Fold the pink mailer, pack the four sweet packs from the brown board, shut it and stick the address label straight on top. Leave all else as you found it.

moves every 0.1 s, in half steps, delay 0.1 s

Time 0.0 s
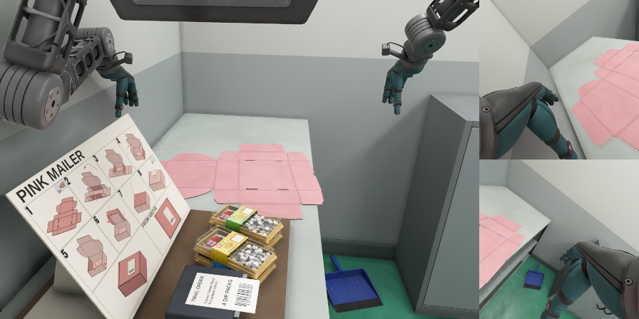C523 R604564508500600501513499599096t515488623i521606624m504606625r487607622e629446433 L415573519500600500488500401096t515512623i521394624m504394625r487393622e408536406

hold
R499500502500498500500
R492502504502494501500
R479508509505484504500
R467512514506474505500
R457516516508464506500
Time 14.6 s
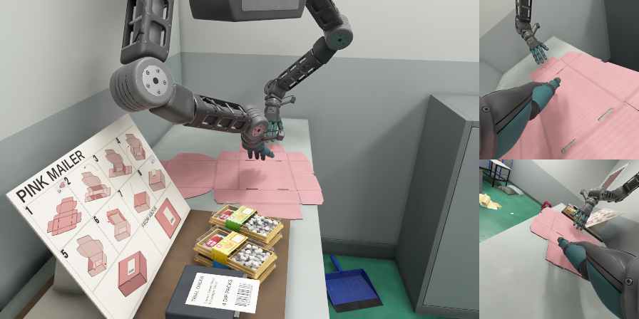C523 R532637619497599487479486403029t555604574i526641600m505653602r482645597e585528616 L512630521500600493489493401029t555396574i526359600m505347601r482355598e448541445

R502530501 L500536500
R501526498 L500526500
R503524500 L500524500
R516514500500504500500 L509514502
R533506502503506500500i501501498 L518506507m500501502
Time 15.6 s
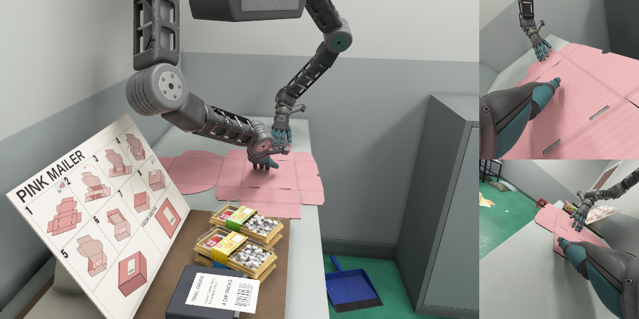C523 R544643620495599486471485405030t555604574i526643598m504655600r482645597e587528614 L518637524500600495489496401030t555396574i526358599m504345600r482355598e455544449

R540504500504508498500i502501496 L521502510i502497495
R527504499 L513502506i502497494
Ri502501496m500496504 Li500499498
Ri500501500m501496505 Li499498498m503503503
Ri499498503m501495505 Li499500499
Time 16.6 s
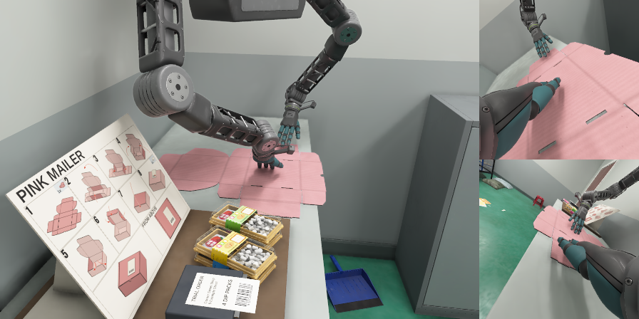C523 R553637618495599488466487407028t555604574i527643597m505650606r482645597e595520612 L521637526500600496489496401031t555396574i527357598m505344599r482355598e457544450

R575496433499514502500m499503496 L501512496i500498498
R576496436499514502500m499503497 L500512497i500499498m502507508
R576494436499512502500 L500510497i500499499m502507508
R574496434499512502500 Li500499498m502509510
R576496436497512500500 Li500501500m501508509r500501501
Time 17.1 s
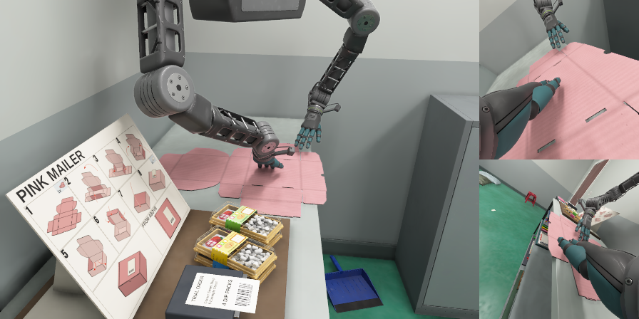C523 R573636600492599487456485412030t555604574i527643596m504653602r482645597e605511601 L521638526500600497489497401032t555396574i527355595m505343598r482354597e457545451

R576496436497512500500e518480447 Li500502502
R574496434499512502500e515484445 Lm501508510
R573498433499514502500e511486447 Lm501508510
R564506431497512500500e504498449 Li500499498m501509511
R552516423497510500500 Li500499498m501510511
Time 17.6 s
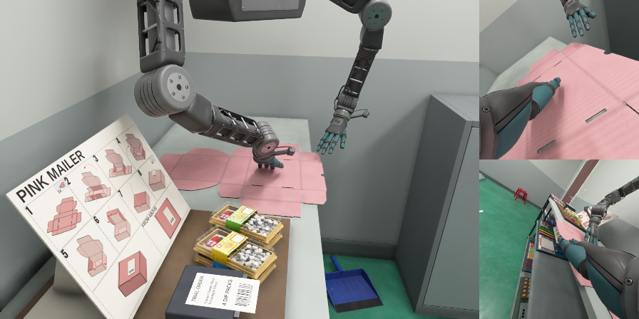C523 R592635583490599486446483418030t555604574i527643596m504653602r482645597e608508587 L521638526501600497489497401031t555396574i526357598m504344599r482355597e457545451

R546522415496510502500 Li500499497m501512512r501501501
R539530420496510502500 Li500499497
R521560450499506502500 Li501499497m501511511r501500500
R497586479 Li501499496m501512512r500499500
R465570486
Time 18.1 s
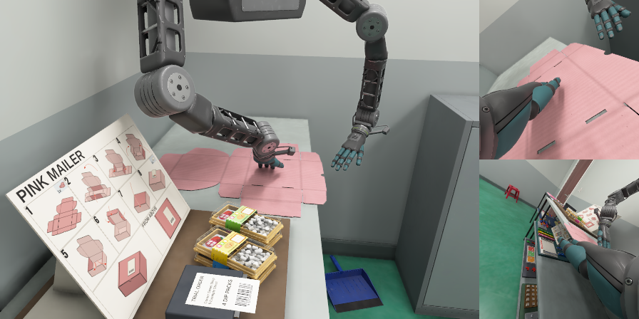C523 R600648566487598485441480422030t555604574i527643596m504653602r482645597e600521579 L521638527501600497489498401030t555396574i527357598m504345599r483355597e457545451

R447538479 Li500499496m501512513
R445512475 Li500499500m500513513r500500499
R450498479 Li500501503r500501500
R469482487 Lm501514514
R490468494 Li500501501m501514514
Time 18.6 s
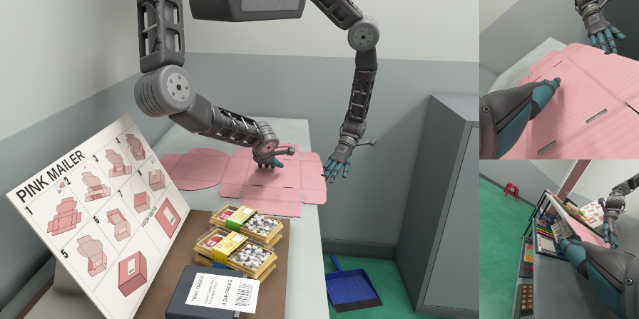C523 R588652561488598485441481421030t555604574i527643596m504653602r483645598e599522576 L521638527500600498489498401030t555396574i527357597m503345600r482356597e457545451

R496460499 Lm502514514
R492460501e524464494 L495512493
R473468504497500503500e517472496 L485512493m503515515
R451476505 L475512495
R438480508496500502500 L469512497
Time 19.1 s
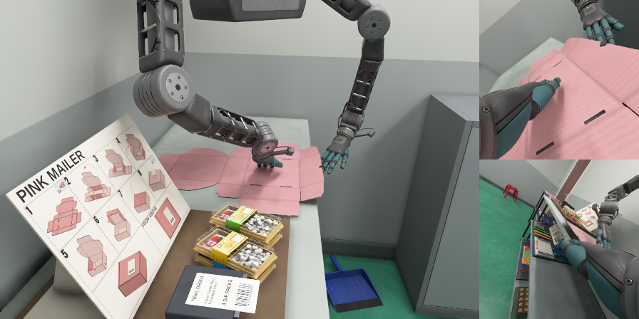C523 R582643562487598484442480421030t555604574i527643596m504653602r484643599e605514576 L519638527500600498489498401030t555396574i527357597m502345600r482356597e456544450

R438478508496502502500r497502497 L469512497m505516515
R438478508495502503500 L471512497
R435478505r496502497 L470512495m507515514
R438474505496500502500r496502497 L470514495m507515514e475504511
R440472506r494503496 L473514495
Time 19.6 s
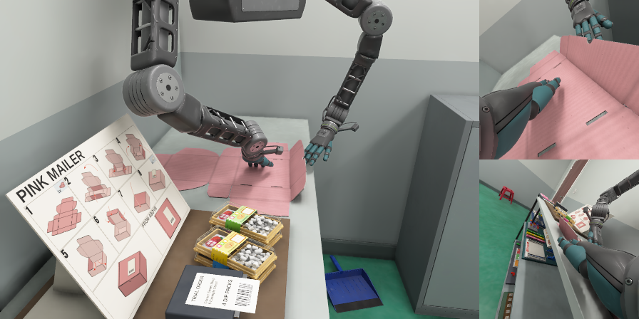C523 R567637563485597481442476422030t555604574i527643596m504653602r486642601e606512580 L511637528500600499490499401029t555396574i527357597m503347602r482356597e451544449

R440474509500502500500r493504495 L481514494m507515514
R437480509504502498500
R434490512509502492500r492506493e499500510
R441498513513502490500r492506493e498504512
R487502502501502498500r491504494e499504502 Lm507515514
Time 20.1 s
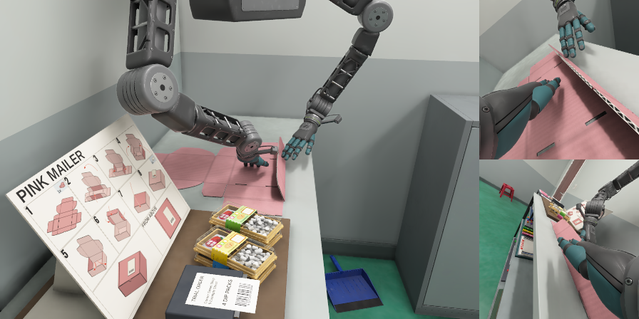C523 R552633566489599487442483420030t555604574i527643596m504653602r484645597e607510584 L509638528500600499490499401030t555396574i527357597m503346602r482356597e449544449

R545506491487502510500r492503496 Lm507515514
R578516488485504511500r494503496
R580524489492504506500r497503497 L501506490
R551518493r498501499 L491478492
L485446496487498502500
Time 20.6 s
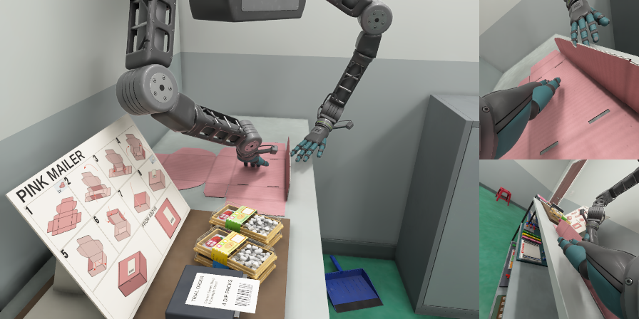C523 R566637563483596480442473423030t555604574i527643596m504653602r477650590e606512580 L508635528500600497489497401027t555396574i527357597m509352608r482356597e448543448

Rr500496505 L485430508489488501500m502512510
Rr504496506 L490428521490476499500m496493494
Rr505496505 L492432528493470499500m495487488e519496493
Rr505498503 L492438525494472500500m495486487e522496495
L493462515497482500500m497493492e515498497
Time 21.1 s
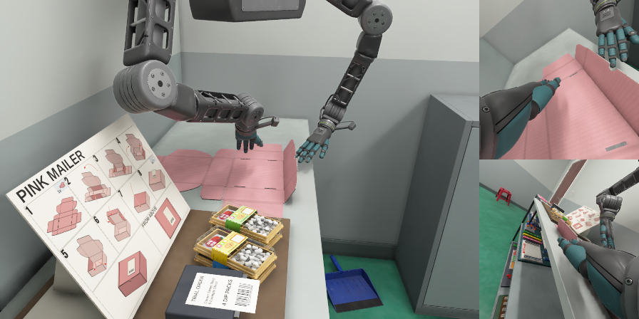C523 R567637563483596480442474423030t555604574i527643596m504653602r481645597e606512580 L505617532502600490509490401028t555396574i527357597m506350605r482356597e450541445

hold
Lm499499499
hold
hold
Lt510507505i499504506m500503503
Lt523532520i497516516m500511510r501505506
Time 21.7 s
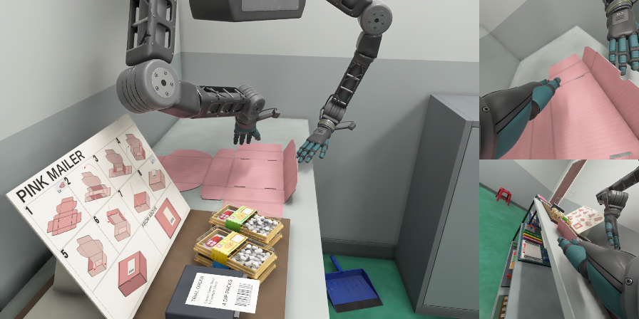C523 R567637563483596480442474423030t555604574i527643596m504653602r482645598e606512580 L505616532502599490512490401030t556396574i527357597m504347602r482356597e451541444

Lt515562538i495526521m500524517r503517515
Lt481586545i495533521m500533517r504524518
Lt442587531m500534513r504529517
Lt446559513m500523507
Lt469528500m500512503r501514505
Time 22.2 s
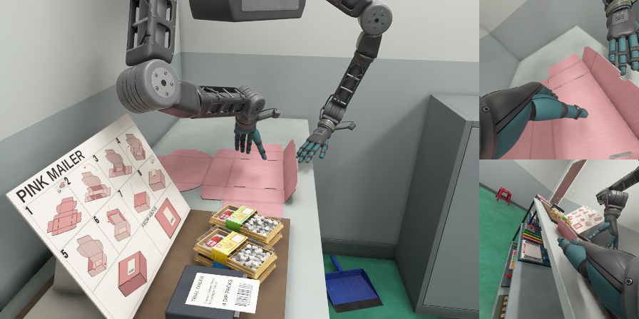C523 R567637563483596480442474423030t555604574i527643596m504653602r482645598e606512580 L505616532502599490512490401087t539493626i521396625m504386624r487384618e451541444

Lt492512497i500497499
L503498500500498500500t494495500i500503500m500508500r500509501
L515494497500484500500i500510500m500513500r500514501
L531490495499470502500m500512500r500513500
L542488491497464500500t498496500i500506499m500505500r500505500
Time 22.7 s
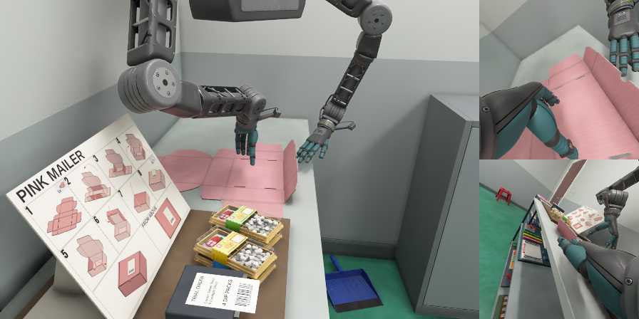C523 R566637563483596480442474423030t555604574i527643596m504653602r482645598e606512580 L507615532503599490520490403085t516504625i521405627m504402625r487402622e456540444

L542488491498464499500t499496500m500504500r500503500
L538488493498464499500
L538488493498464499500t500498500i500501500m500501500
L541488492500464500500t501489501i500507500m500503500
L539488491499464502500t500497500i500501500m500501500
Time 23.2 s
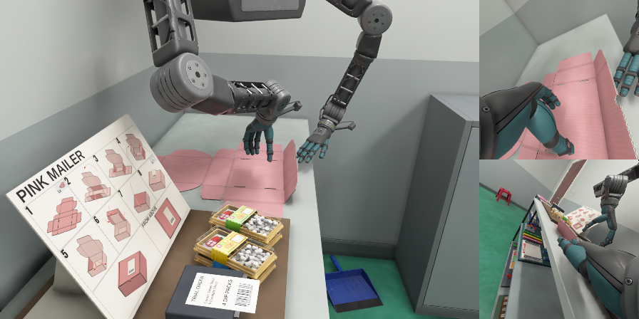C523 R567637563483597480442474423030t555604574i527643596m504653602r482645598e606512580 L518612530508599490551488415076t515499625i521409626m504407625r488408622e473537444

L539488491497464500500t500489500i500505500m500505500
L539488491498464499500t500505499i500496500m500499500e551490514
L539488491498464499500
L541490492498466499500
L555502491498474499500
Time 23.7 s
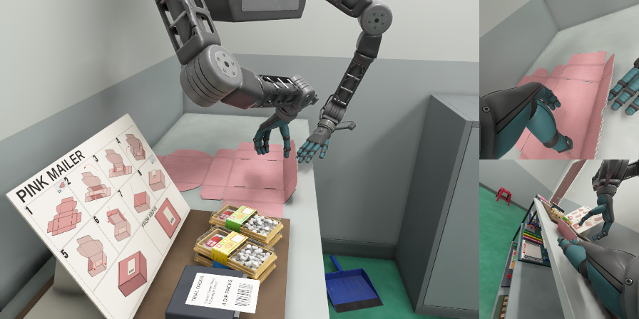C523 R566637563483596480442474423030t555604574i527643596m504653602r482645598e606512580 L528609527511599492576486437073t515497624i521409626m504409625r488408622e487534447

L559516492498482499500
L535542496500490500500
R500500500 L504566498
L487578500
L486578501
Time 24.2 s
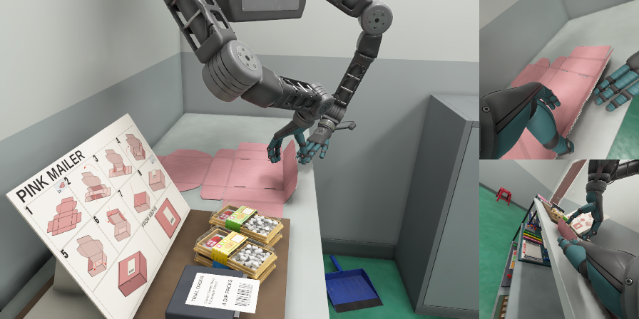C523 R567637563483597480442474423030t555604574i527643596m504653602r482645598e606512580 L537619526512599493583486446075t515498624i521409626m504408625r488408622e493535455

L486572501
R497500500 L485560503t500499500i500504500m500506500r500506500
R483494501499498502500 L487536502i500510500m500512500r500512500
R466490506499496502500 L488530498i501512500m500512501r500512500
R458486509500496500500 L488530498i501512500m500512500r500510500
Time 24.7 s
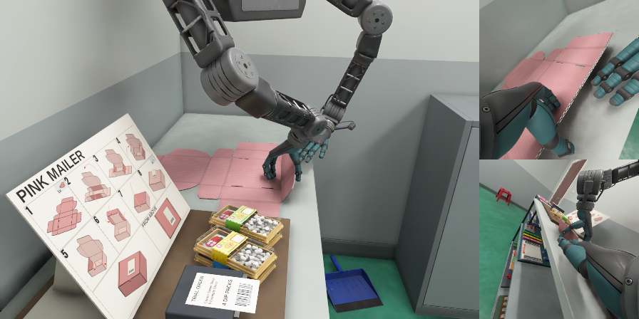C523 R565636563483596479443473423030t555604574i527643596m504653602r482645598e606512581 L534630528511599496584489446072t515500624i520413625m504413625r488416622e492538459

R461486506500496500500r499501499 L490528497t500485501i501505500m500501500r500499500
R471490504r496501498 L490530497t501489501i501501500m500495500r500497500
Rr496501498 L491528495t501488500i501503501m500497501r500501500
Rr496501498 L494528495t500491499i501504501m500500501r500505500
Rr497502497 L490528497491502495500t500490499i501506501m500501501
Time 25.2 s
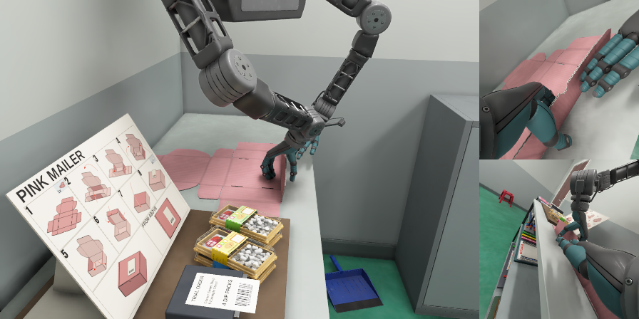C523 R558634564484596479445473421030t555604574i527643596m504653602r483643599e606512584 L532631529510599496584489446051t515487625i520421624m504422624r488420622e491539459

Rr497502498 Lt500490499i501507501m500502501
Lt500490499i501506501m500502501
Lt500503500i501497502m500497502
Rr497502498 Lt500506501i501495503m500495503
Li501494503m500493503
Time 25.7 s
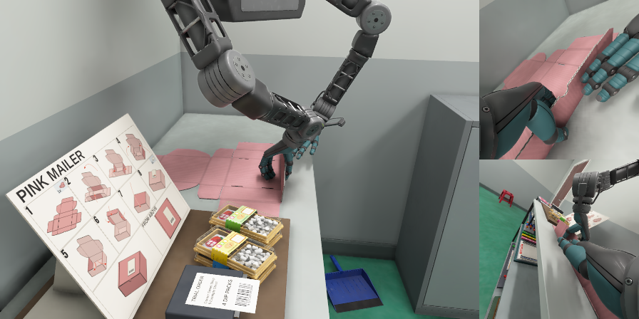C523 R558634564483596479445473421030t555604574i527643596m504653602r483645598e606512584 L530631530510599496584489447034t515477624i520428623m504428623r488423622e490539459

R501500498500500500500r497502497 L500500500500500500500i501493503m500493503
R500500500r498501498 Li501493503m500493503
Lm499495502
L500506500i501498500
Rr499503496
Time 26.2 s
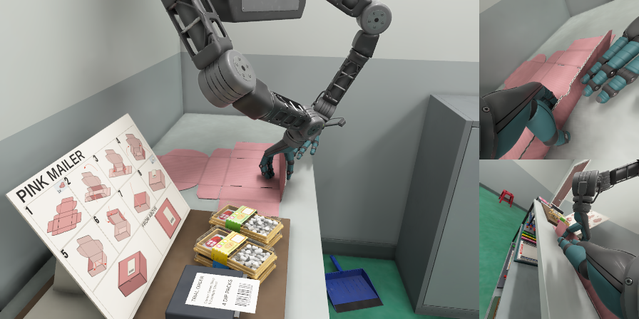C523 R558634564483596479445473421030t555604574i527643596m504653602r481644599e606512584 L531630530509599497584490447045t515482624i521423626m504423626r488423622e491539459

Rr500503495 Li501499500
R502500520501498498500r500503495 L498514496495502496500m500498501
R505500559504492495500r500503495 L498530490492504494500i500501500
R508500593508486494500 L498538487491504492500
R510502603509484492500r501502498 L499540486i500501500m501497501
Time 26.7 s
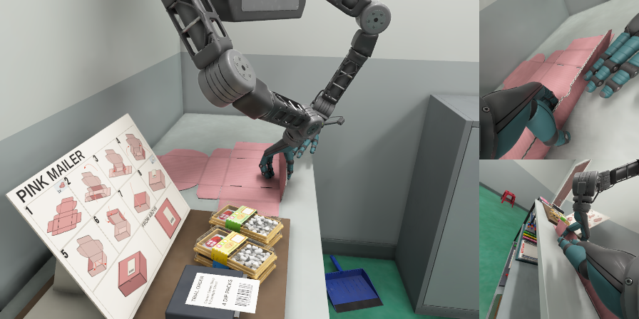C523 R558634572486597480447476418030t555604574i527643596m504653602r482644599e606511591 L530631530510599496583489446044t515483624i521423625m503424625r488423622e490539459

R512502600511484493500 L501538483
R499498465497506503500r500502498 L503500500500500500500t499499500
Rr500502497 Li499500502
R498498443
Li500501500m500501500
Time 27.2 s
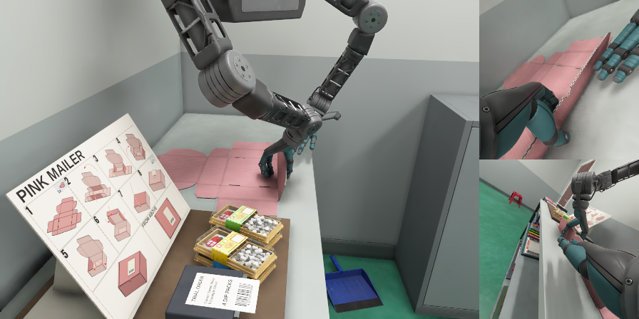C523 R559634575487597481449477417030t555604575i527643596m504653602r482645597e606511592 L531631530509600497584490446045t515482624i521423626m504421626r488423622e490539459

Rr500502498 L498502506m500501500
Lm500501500
Lt501500500m500502500
hold
Lt501512500i500488500m500490500r500489500
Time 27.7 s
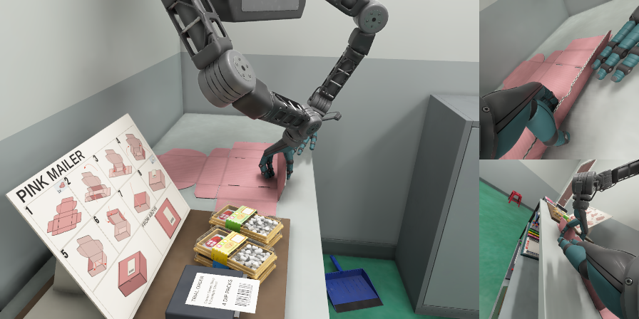C523 R559634576487597482449478417030t555604575i527643596m504653602r482647596e606511592 L530631531510599496583489446044t515483624i521424626m504422625r488423622e490539459

Rr500499500 L497500497497500497500t500516499i500483499m500486500r500487500
L494498498t500516499i499482499m499485500
Rr500499501 L490500499497500497500t500505500i499486499m499488500
L491498498497500497500t499499500i499495499
L491498498497500497500i500501500m500496500r500502500
